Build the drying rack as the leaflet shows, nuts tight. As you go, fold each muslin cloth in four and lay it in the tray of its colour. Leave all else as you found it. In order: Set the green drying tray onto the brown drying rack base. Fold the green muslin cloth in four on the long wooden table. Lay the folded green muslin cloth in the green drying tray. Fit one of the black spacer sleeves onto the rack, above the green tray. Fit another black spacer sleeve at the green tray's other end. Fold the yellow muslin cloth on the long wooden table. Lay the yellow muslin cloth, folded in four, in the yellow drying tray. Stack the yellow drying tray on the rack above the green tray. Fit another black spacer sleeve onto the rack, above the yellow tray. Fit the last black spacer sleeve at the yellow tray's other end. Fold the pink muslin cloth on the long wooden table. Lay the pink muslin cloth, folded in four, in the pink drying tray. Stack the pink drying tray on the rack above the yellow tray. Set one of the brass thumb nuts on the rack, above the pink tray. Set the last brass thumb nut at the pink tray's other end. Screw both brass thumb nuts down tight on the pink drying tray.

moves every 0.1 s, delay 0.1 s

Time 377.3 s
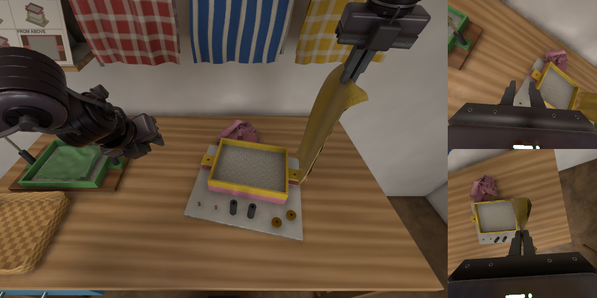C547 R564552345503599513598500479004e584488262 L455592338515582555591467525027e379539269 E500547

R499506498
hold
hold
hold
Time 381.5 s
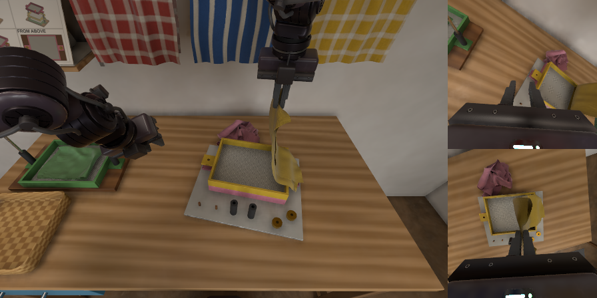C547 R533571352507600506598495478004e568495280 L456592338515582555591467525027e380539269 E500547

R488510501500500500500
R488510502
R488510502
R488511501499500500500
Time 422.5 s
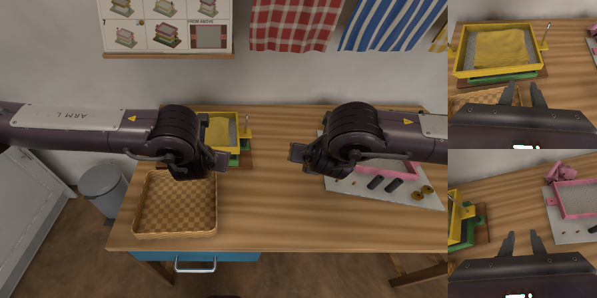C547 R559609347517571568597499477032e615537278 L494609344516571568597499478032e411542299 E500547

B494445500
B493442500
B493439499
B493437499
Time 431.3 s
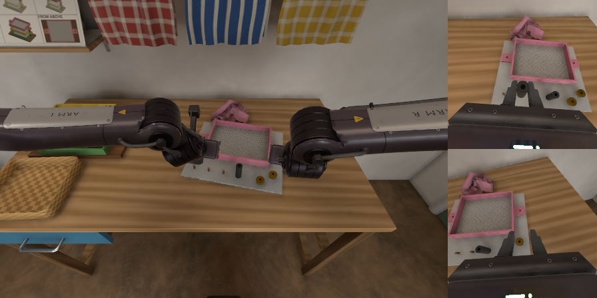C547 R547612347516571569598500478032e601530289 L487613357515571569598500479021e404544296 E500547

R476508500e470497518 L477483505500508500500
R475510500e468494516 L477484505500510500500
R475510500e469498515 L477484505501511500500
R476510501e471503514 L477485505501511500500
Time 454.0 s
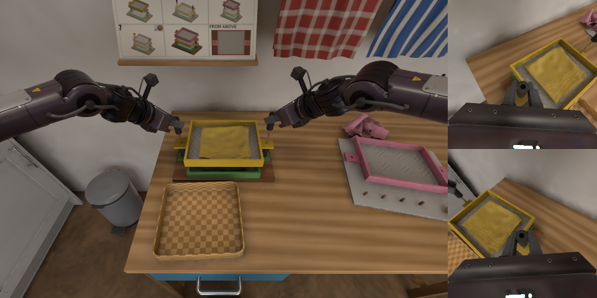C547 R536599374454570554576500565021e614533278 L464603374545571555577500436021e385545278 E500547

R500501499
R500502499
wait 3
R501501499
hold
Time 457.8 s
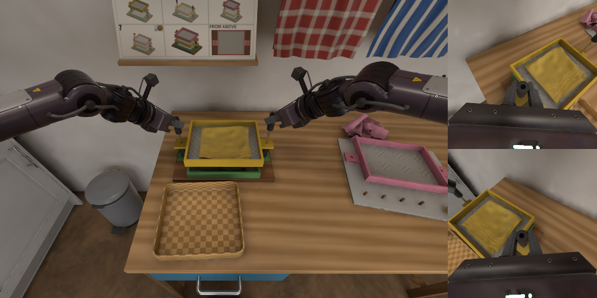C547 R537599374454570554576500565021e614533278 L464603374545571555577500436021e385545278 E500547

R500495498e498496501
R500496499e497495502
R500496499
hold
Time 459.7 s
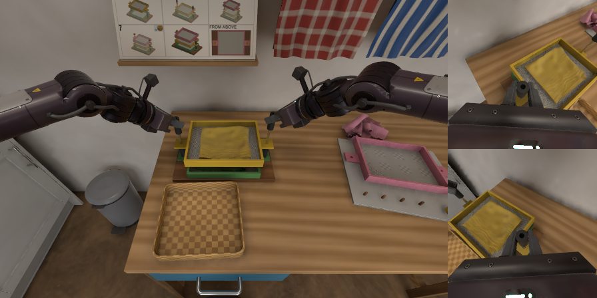C547 R537598374453569555576500565021e614532277 L464603374545571555577500436021e385545278 E500547

R501499498501500503500
R501499498501500502500
R501500499
R501501499
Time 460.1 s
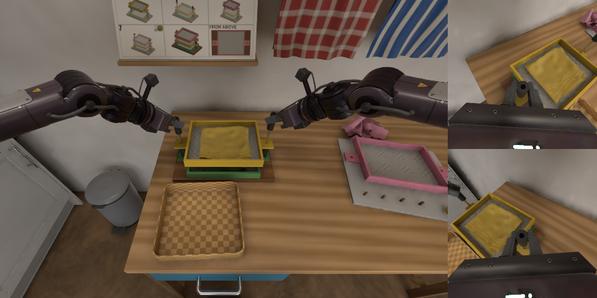C547 R537598374450567555576502565021e616534276 L464603374545571555577500436021e384545278 E500547

R501502499500500500500
R501502499
R501501499
R501501499
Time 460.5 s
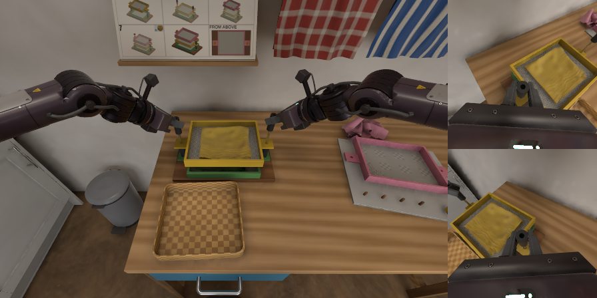C547 R537599374450567555576503565021e616534276 L464603374545571555577500436021e385545278 E500547

hold
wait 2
R501500499500500499500
hold
R500500499499500498500
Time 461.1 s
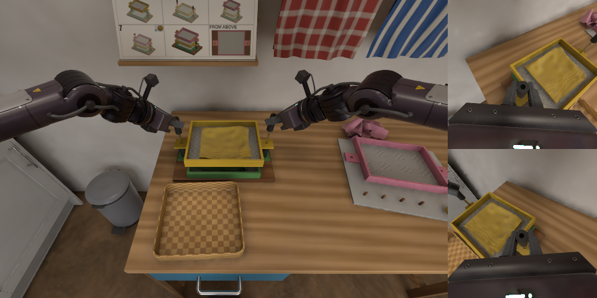C547 R537600374450567555576503565021e616534276 L464603374545571555577500436021e385545278 E500547

R500501499499500497500
R500501499499500497500 L500500499
R500501499500500497500
R500502499 L501500499
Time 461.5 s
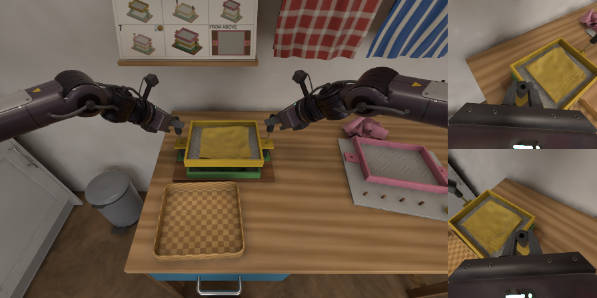C547 R537601374453570554576501565021e614533277 L464603374545571555577500436021e385545278 E500547

R500504499 L501500499
R500505499
R500504499 L500500499
R500503499
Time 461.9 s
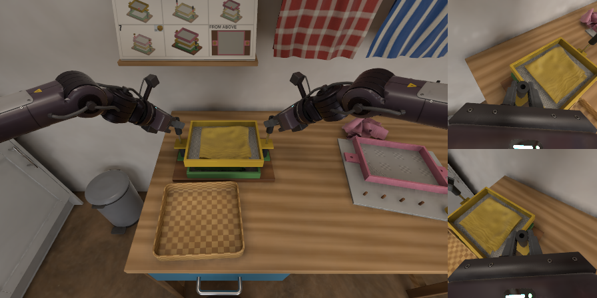C547 R536602374454570554576499565021e614534278 L464604374545571555577500436021e385546278 E500547

hold
R501500499
hold
hold
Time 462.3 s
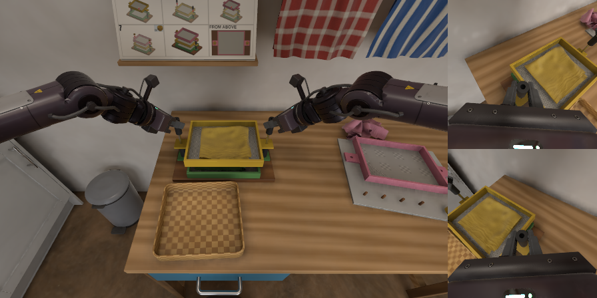C547 R536603374454570554576500565021e614534278 L464604374545571555577500436021e385546278 E500547

R500502499 L500502499
R500505499 L500505499
R500508499 L500508499
R500510499 L500510499
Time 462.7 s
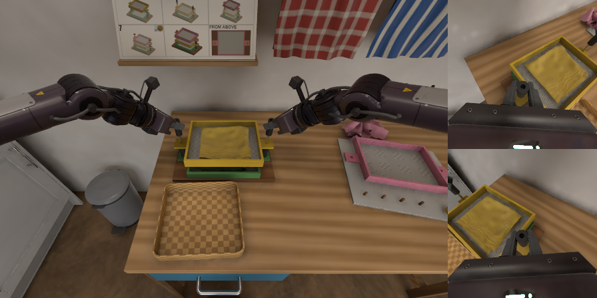C547 R536605374454570554576499565021e614535279 L464606374545571555577500436021e385546278 E500547

R500513499 L500512499
R500514499 L500513498
R500512499 L500512499
R501511499 L500510499
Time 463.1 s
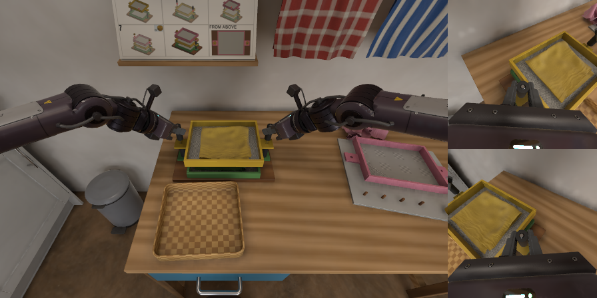C547 R536610374454570554576500565021e613537280 L464611374545571555577500436021e385548279 E500547

R500508499 L500508499
R500506499 L500506499
R500503499
hold
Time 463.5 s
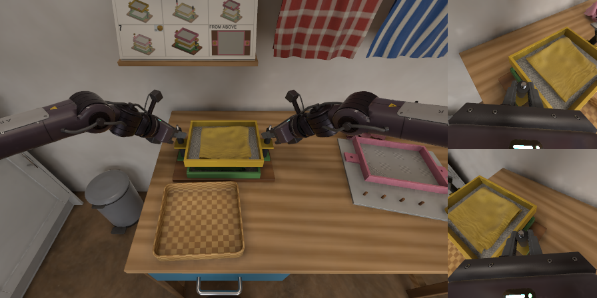C547 R536615374454570554576500565021e613539281 L464615374545571555577500436021e385550279 E500547

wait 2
L500500499
R500500499
hold
R501501499 L501500499
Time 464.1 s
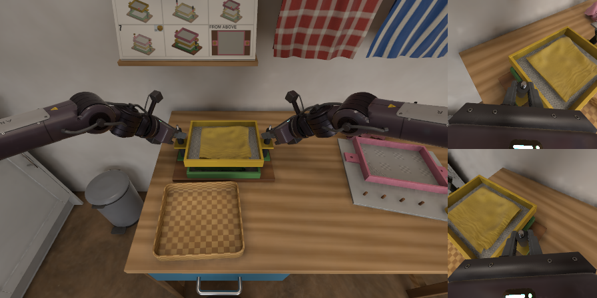C547 R536615374454570554576499565021e613539281 L464615374545571555577500436021e385550279 E500547

L501501499
L500501499
R500500499
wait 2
R500500499500500500511 L500500499500500500511
hold
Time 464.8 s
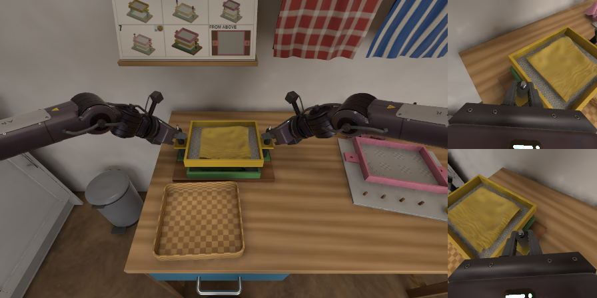C547 R536616374454570554576499565021e613539281 L464616374545571555577500436021e385550279 E500547

hold
hold
hold
R500499499
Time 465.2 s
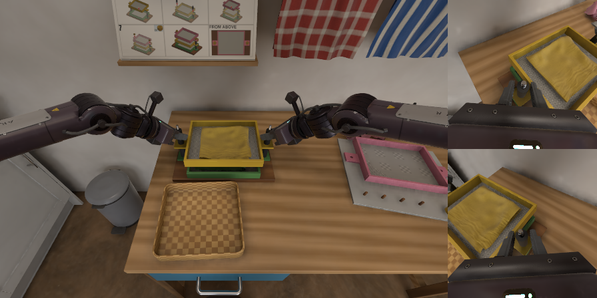C547 R536616374454570554576500565032e613539281 L464616374545571555577500436032e385550279 E500547

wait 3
R502496496 L498496496
R505492493 L495492493
R507488490 L493488490e496493494
R509485489 L492486488
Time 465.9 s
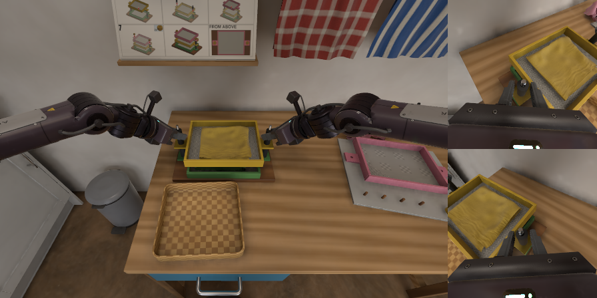C547 R537615373454570554576500565032e614539279 L463615373545571555577500436032e384550277 E500547

R509483488e509503488 L491483487
R508482488499501500500 L489482487
R504482490498505499500 L489479490498497501500
R500480493497509498500 L490478492497495502500
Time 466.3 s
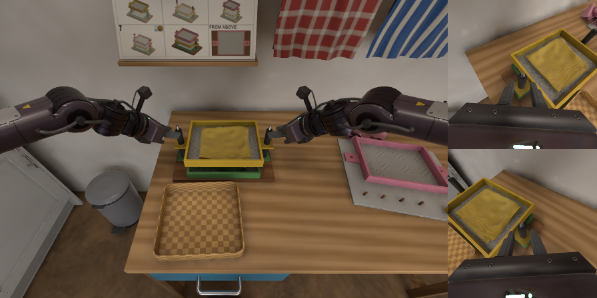C547 R541608368454570554576500565032e619539273 L459608368545571555577500437032e380547272 E500547

R497479495496510498500 L491479492496494502500
R495479496496511498503 L491478493496493502503
R495480496496511498500 L492477493496493503500
R495480495496511498500 L492477493496494503500
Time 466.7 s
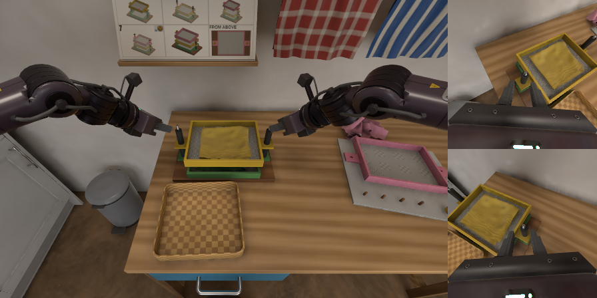C547 R540599366464574557585501553032e617534274 L454598365538575555583499444032e379544270 E500547

R495479495496511498500 L492477493496494503500
R495479495496511498500e483480510 L491477493497494502500
R496480496497510498500 L491479494497494502500e504487502
R496483496497509498500 L492482494497494502500
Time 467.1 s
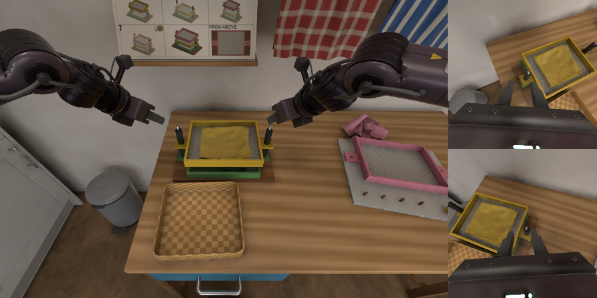C547 R538590364476579557593501538035e612526277 L451588362530579554588499452035e380539270 E500547

R497486497497507498500 L495484495497496502500
R498491497498505499500 L497489496498497501500
R499494498 L499494498
hold
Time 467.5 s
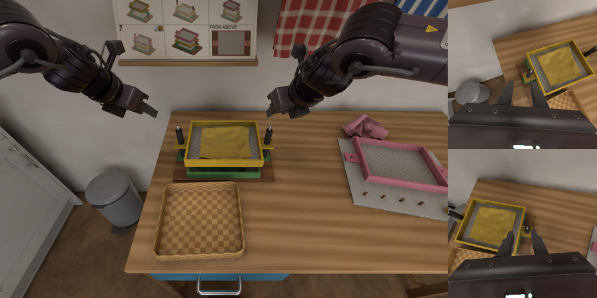C547 R537585364484581556596500528035e607521280 L448582361525581552591500458035e381535270 E500547

R500499499500500500500
hold
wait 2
R501500498
R501501499
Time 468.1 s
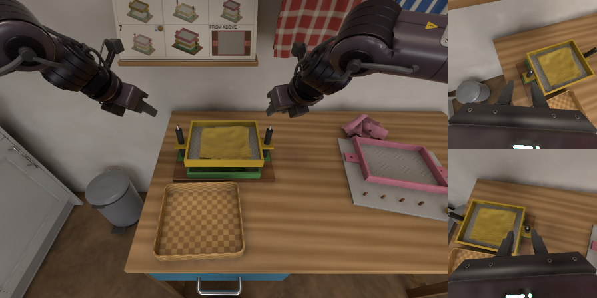C547 R537584363485581556596500527035e607521280 L448581360524582552591499459035e381535270 E500547

hold
hold
hold
R500499498 B500498500
L501499499 B502494500
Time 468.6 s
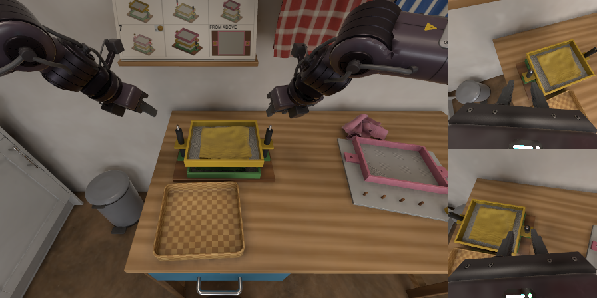C547 R537584363484581556596500527035e607521280 L448581360524582552591499459035e381535270 E500547

L502499499500500501500 B504487500
B505480500
B507473500
B509467500
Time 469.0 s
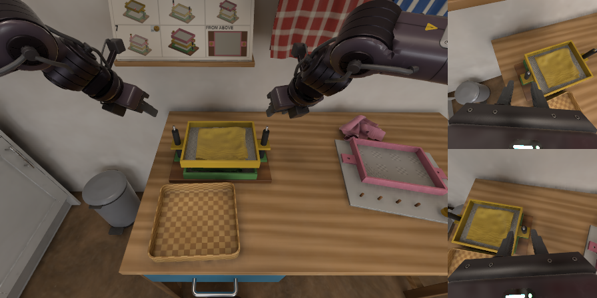C547 R537584363485581556596500527035e608521280 L449582361524582552591500459035e383535271 E500547

B510462500
B511457500
B513451500
R501499499 B514446500
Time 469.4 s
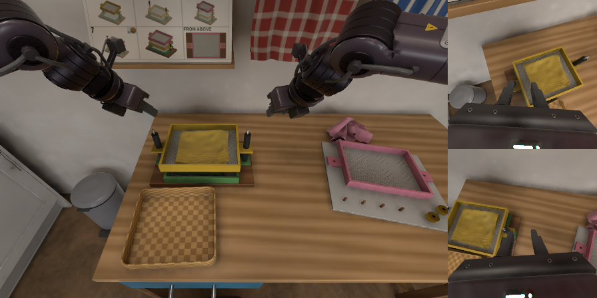C547 R537584363485581556596500527035e610521280 L448582361524582552591500459035e385535272 E500547

B515442500
B516439500
B517437500
B517434500
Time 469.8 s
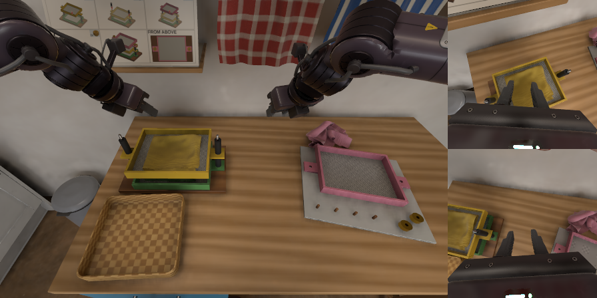C547 R537584363484581556596500527035e607521280 L448581361524582552591500459035e382535271 E500547

B518432500
B518432500
B518431499
B518432499
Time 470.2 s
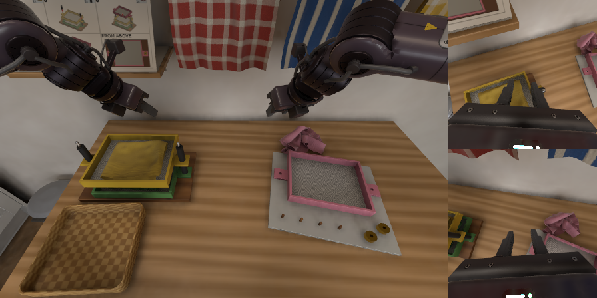C547 R537584363484581556596500527035e607521280 L448581361524582552591500459035e382535271 E500547

B518433500
B517434500
B517436500
B516440500
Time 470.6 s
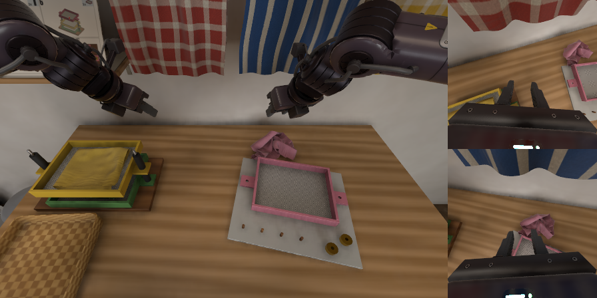C547 R537584363484581556596500527035e607521280 L448582360524582552591500459035e381535271 E500547

B515444500
B514447500
B513452500
B511457500
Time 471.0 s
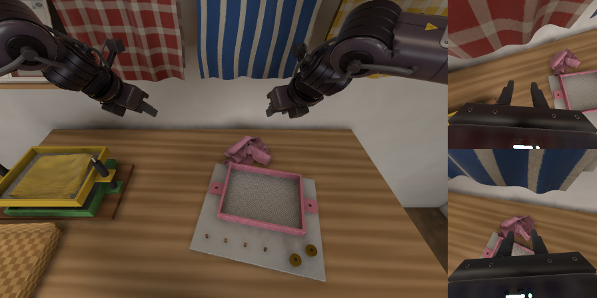C547 R537584363484581556596500527035e606521280 L448581360524582552591500459035e381535271 E500547

B510463500
B508469500
B506475500
B505481500
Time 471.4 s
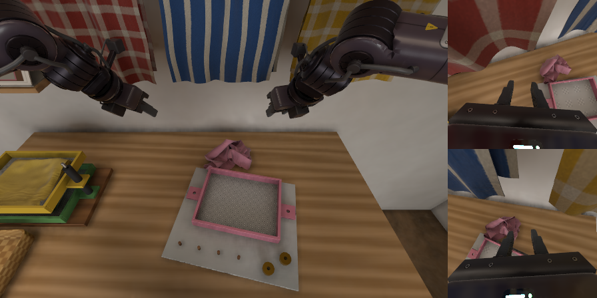C547 R536584363484581556596500527035e606521280 L448581360523582552591500459035e381535270 E500547

B504488500
B502495500
hold
hold
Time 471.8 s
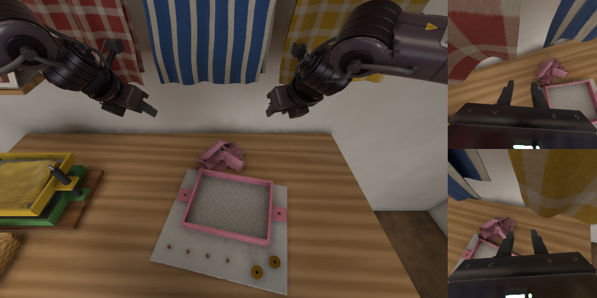C547 R536584363484581556596500527035e606521280 L448581360523582552591500459035e381535270 E500547

hold
hold
hold
R500505499
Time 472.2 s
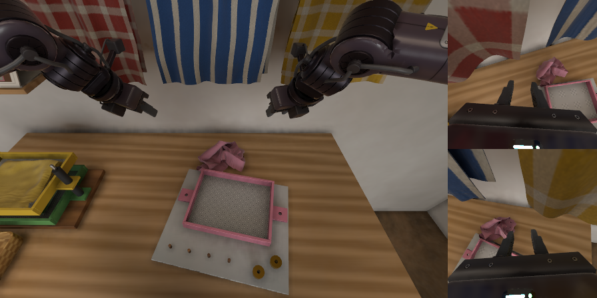C547 R537584363485581556596500527035e607521280 L448581361524582552591500459035e382535271 E500547

R498511498
R498518498500501500500
R498522499
R497527498499501500500
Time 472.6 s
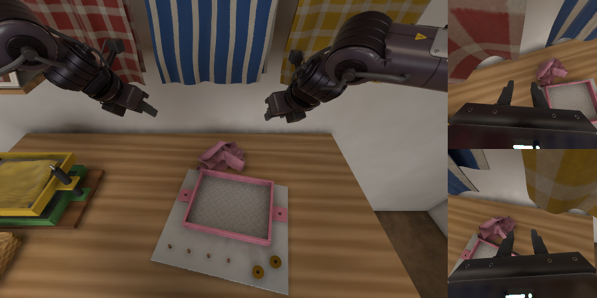C547 R536587363485581556596500526035e606522281 L448581361524582552591500459035e382535271 E500547

R496529498499501500500
R496529498500502500500
R496528499500502500500e492508511
R494527503499501500500
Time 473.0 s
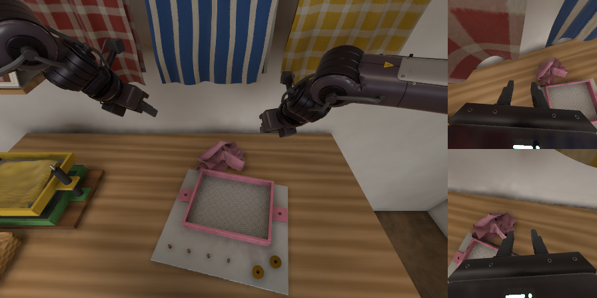C547 R535600363486582555597500524035e605527285 L448581360524582552591500459035e382535271 E500547

R491524508498501500500
R489521513498502499500
R488520516498502499497
R487520517498501500500
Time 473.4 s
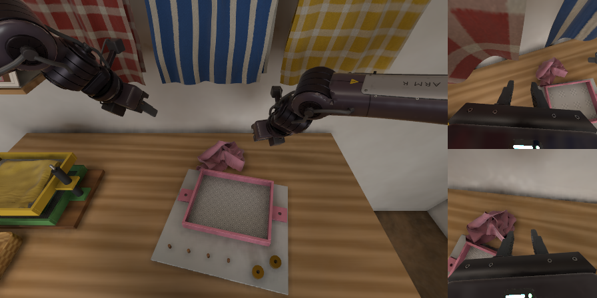C547 R531611366487583554598500522035e599530292 L448581361524582552591500459035e382535271 E500547

R487519516498501500500
R488517515499502500496
R490515513499502500500
R492512510499501500500
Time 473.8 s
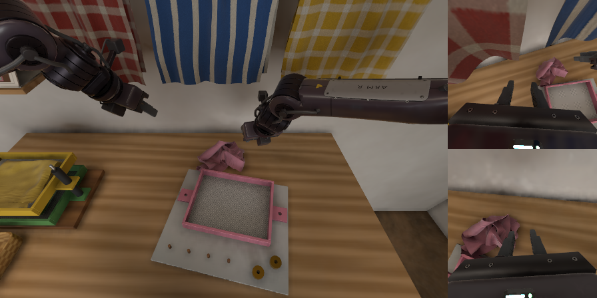C547 R525621374490585551598500519031e589535299 L448581360524582552591500459035e382535270 E500547

R494509507499501500500
hold
R500500500
hold
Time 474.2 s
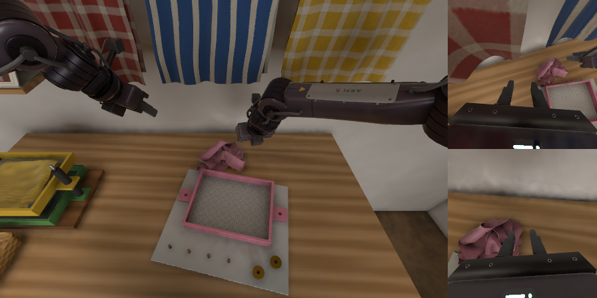C547 R522626378491586550598500518031e584537301 L448581360524582552591500459035e382535270 E500547

hold
R500501501500499499500
R500504504499498499500
R499507507499497499500
R499508508499496499500
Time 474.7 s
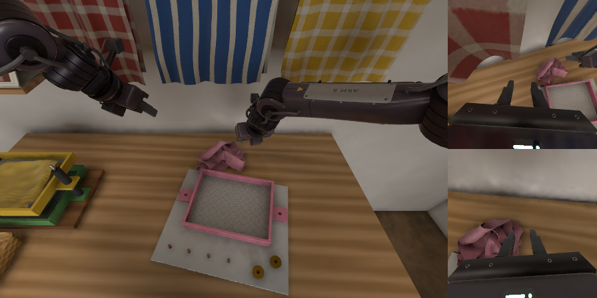C547 R521626379491586550598500519031e583538302 L448581360524582552591500459035e382535271 E500547

R498510509498496499500
R498511510498496499497
R497511511498495499500
R498510511498495498500
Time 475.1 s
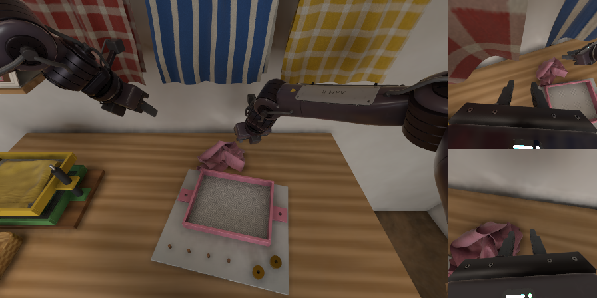C547 R521631383490588547597499524031e578541304 L448581360524582552591500459035e382535270 E500547

R498510511499496498500
R497511510499496499500
R498512508499496499500
R499512505499497499500
